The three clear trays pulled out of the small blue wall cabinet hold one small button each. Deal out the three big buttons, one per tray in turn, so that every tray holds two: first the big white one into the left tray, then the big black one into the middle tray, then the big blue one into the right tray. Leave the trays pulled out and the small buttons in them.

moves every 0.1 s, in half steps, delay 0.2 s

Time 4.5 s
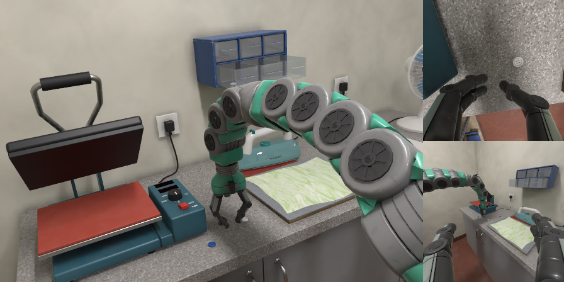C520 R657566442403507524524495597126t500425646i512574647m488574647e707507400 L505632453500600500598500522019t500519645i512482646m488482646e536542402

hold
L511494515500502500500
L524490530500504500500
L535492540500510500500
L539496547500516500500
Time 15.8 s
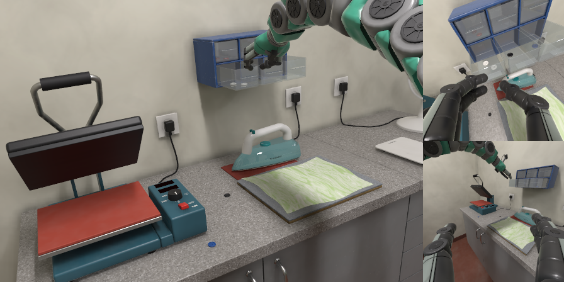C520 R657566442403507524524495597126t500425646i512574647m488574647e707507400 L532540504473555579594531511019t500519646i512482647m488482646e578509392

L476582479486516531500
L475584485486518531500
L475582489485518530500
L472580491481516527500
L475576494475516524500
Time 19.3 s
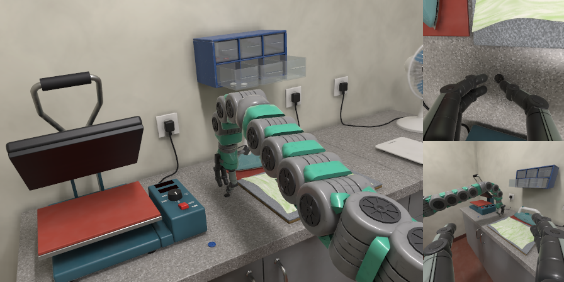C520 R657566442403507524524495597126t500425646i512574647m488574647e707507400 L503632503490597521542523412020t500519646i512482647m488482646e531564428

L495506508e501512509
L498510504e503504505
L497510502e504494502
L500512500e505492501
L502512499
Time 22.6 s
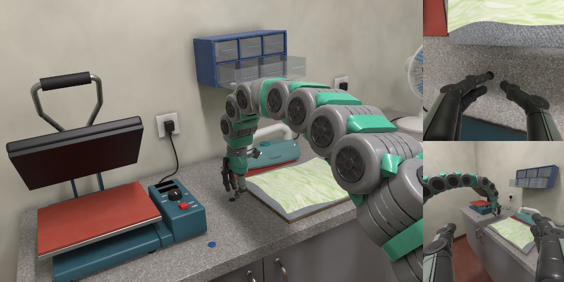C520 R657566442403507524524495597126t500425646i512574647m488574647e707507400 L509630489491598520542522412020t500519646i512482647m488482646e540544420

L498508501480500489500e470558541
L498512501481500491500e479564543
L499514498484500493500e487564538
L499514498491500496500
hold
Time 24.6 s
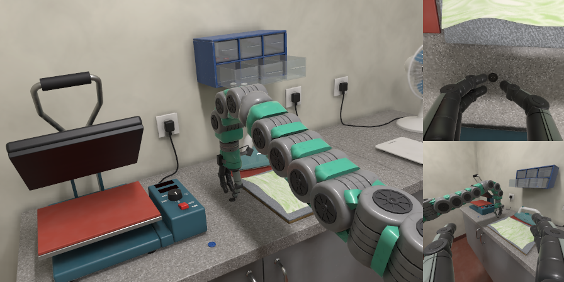C520 R657566442403507524524495597126t500425646i512574647m488574647e707507400 L507634494498600504543504410020t500519646i512482647m488482646e534567434

L500514500
L500512500
hold
hold
Lt500496500i500505500m500504500
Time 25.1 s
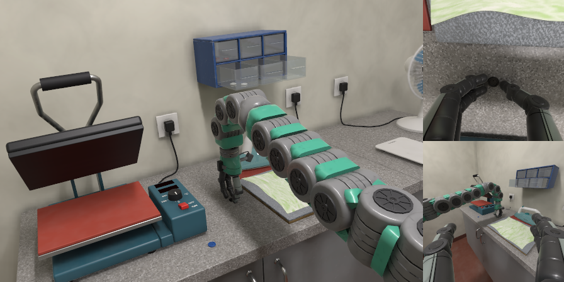C520 R657566442403507524524495597126t500425646i512574647m488574647e707507400 L507637494498600504543504410020t500519645i512482647m488482646e534567434

hold
Lt500495500i500505500m500504500
Lt500495500i500506500m500504500
Lt500496500i500506500m500504500
Lt500496500i500506500m500504500
Lt500501500i500506499m500504500
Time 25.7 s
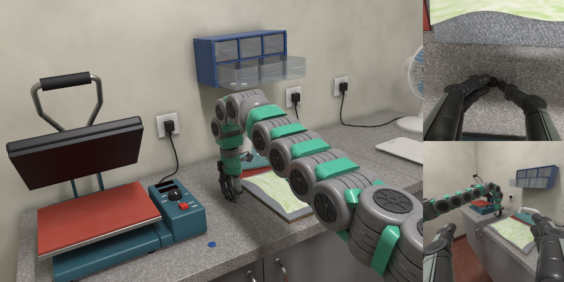C520 R657566442403507524524495597126t500425646i512574647m488574647e707507400 L507637494498600503543504410010t500515645i512488647m488487646e534567434

Li500506499m500504500
Li500502499m500504500
Lm500505500
Li500502499m500501500
Lt500495498i500506498m500503498
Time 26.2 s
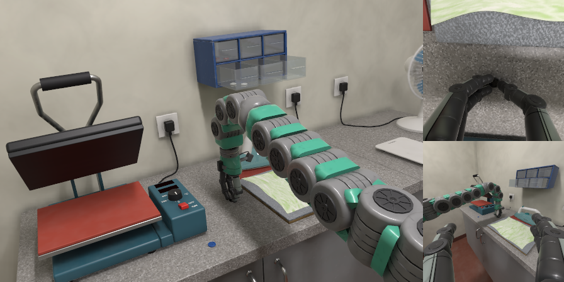C520 R657566442403507524524495597126t500425646i512574647m488574647e707507400 L507637494498600504543504410006t500515645i512492647m488492647e534567434

Lt500490496i500509496m500507496
L500506500t500487495i500511495m500509496
hold
hold
L502490496t500492497i500508496m500507497
L507472491t500494498i500507497m500505498
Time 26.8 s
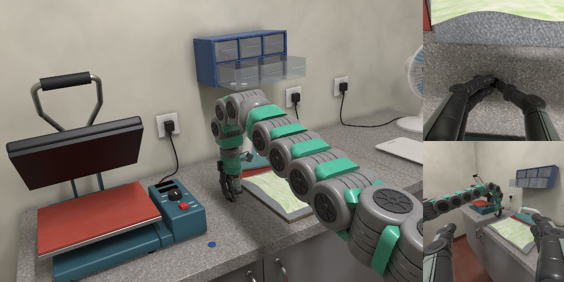C520 R657566442403507524524495597126t500425646i512574647m488574647e707507400 L507637494498600504543504410002t500513644i512494646m488493646e534567434

L514448492505498501500t500494498i500506498
L520430495512496505500t500495498m500504498
L524436497516494507500i500505498m500503498
L523446500518494508500t500496498i500504498m500503499
L523450503523492507500m500502499
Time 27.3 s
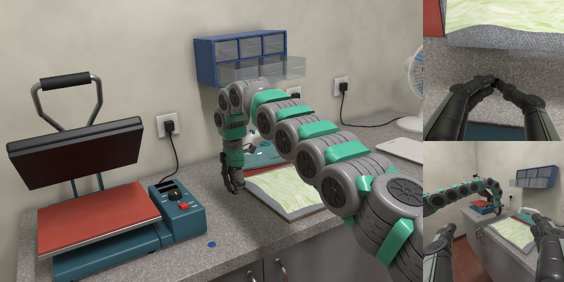C520 R657566442403507524524495597126t500425646i512574647m488574647e707507400 L510625492495599510545511411002t500513645i512494646m488493646e540548427

L525448504527488507500
L528446504529484506500i500503499
L527446507531482505500t500497499
L527448507530482503500
L526450508531482501500
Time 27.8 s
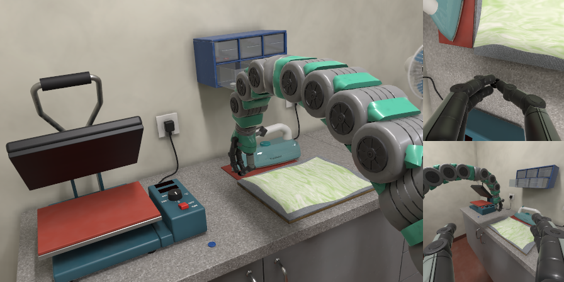C520 R657566442403507524524495597126t500425646i512574647m488574647e707507400 L517611495486593533553535423002t500513644i512495646m488493646e552528414

L527450510532482500500
L528454509532482500500i500502499
L527448510532484500500
L526454508532486495500
L526452508534486494500
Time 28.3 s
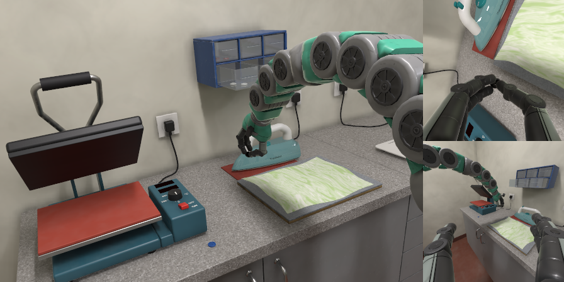C520 R657566442403507524524495597126t500425646i512574647m488574647e707507400 L524599497478581554563554444002t500513645i512496646m488493646e561520404

L526454508533486492500
L528454509533488492500
L528452509532488491500
L530446512530488487500
L531440514527486482500
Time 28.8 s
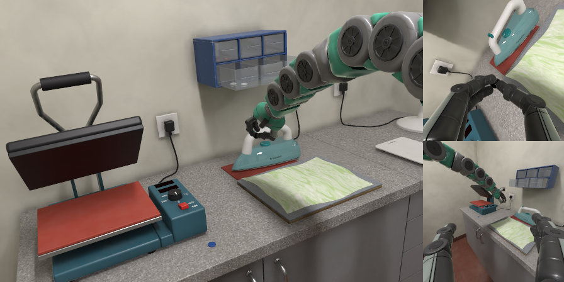C520 R657566442403507524524495597126t500425646i512574647m488574647e707507400 L531585500474563573572563472002t500513645i512496645m488493646e570515395

L537432515521486476500
L540424516516488472500
L538422517512488470500
L541422518509486467500
L539418519510486466500
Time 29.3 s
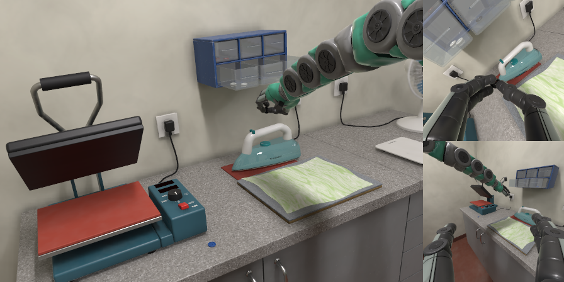C520 R657566442403507524524495597126t500425646i512574647m488574647e707507400 L541565504474550583587549497002t500513645i512496645m488493646e580508391

L537420520510488466500
L536420525510488469500
L534422534510488469500
L528426544508488470500
L512444556506492475500
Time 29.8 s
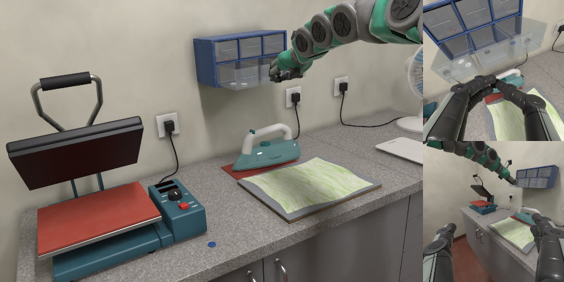C520 R657566442403507524524495597126t500425646i512574647m488574647e707507400 L552543511478550584597520513002t500513645i512496645m488493646e587505393

L495468566505496481500e445524560
L481486569505498485500e439532566
L472508570504498491500e444550570
R500500500 L468520560e453554562
L474530550
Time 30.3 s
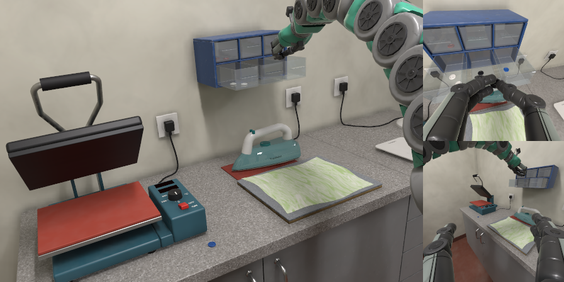C520 R657566442403507525524495597126t500425646i512574647m488574647e707507400 L553533527482551584598501521002t500513645i512496645m488493646e573514409

L479526535
L485524523503500501500
L491518512
hold
L498504501
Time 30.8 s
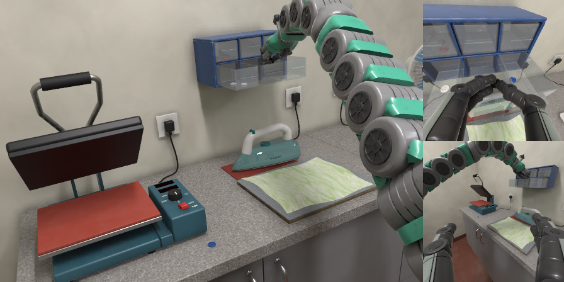C520 R657566442403507524524495597126t500425646i512574647m488574647e707507400 L548538537482550585598500521002t500513645i512496645m488493646e568523418

hold
hold
Lt500497499i500499500m500501499
Lt500499500i500495501m500497500
Lt500502500i500490501m500494500
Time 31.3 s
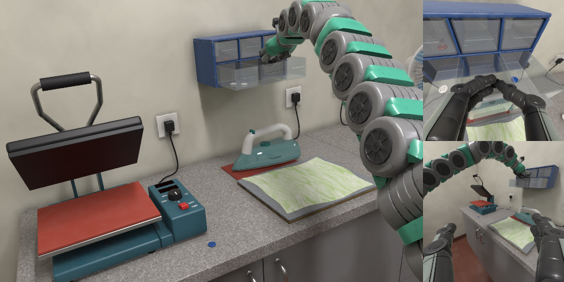C520 R657566442403507524524495597126t500425646i512574647m488574647e707507400 L547539537482550585598500521002t500513645i512496645m488493646e568523418

Lt500504501i500489501m500493501
hold
hold
hold
hold
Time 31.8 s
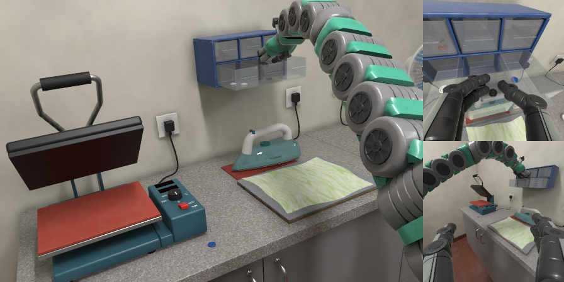C520 R657566442403507524524495597126t500425646i512574647m488574647e707507400 L547539537482550585598500521014t500516645i512485646m488485647e568523418

L504480491
L510462478
L521460460e515466459
L531470442t500501500i500499500m500499500e525460439
L528486437498500501500t500502500i500498500m500497500e535464433
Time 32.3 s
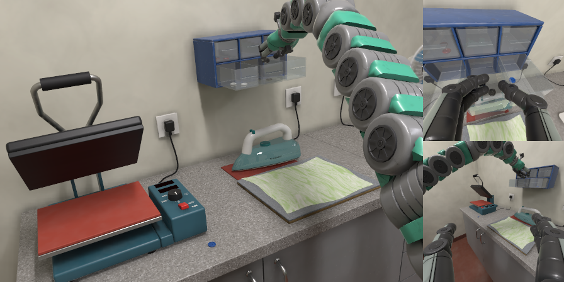C520 R657566442403507524524495597126t500425646i512574647m488574647e707507400 L550533532482550585598500521015t500517645i512485647m488485647e570518413

L518504443497498502500e546468440
L511512447497498502500t500502500i500498500e553470448
L509512448498498501500
L500522444498498504500
L486532441497496506500
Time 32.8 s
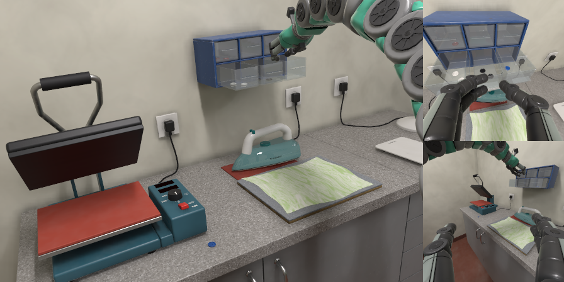C520 R657566442403507524524495597126t500425646i512574647m488574647e707507400 L554533517480549585598502522019t500519646i512482647m488482647e583509397

L475544438496494505500
L466550434495494508500
L455560431493492509500
L449562433493492509500
L446566436494492510500
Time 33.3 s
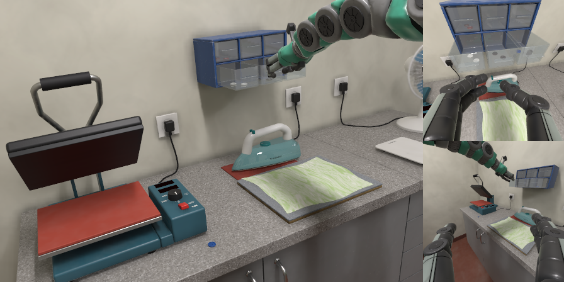C520 R657566442403507524524495597126t500425646i512574647m488574647e707507400 L546545499474549583596508526020t500519646i512482647m488482647e591504384

L445568437494492510500
L443566438493492509500
L444564440493492509500
L444564440494492510500
L441566439494492510500
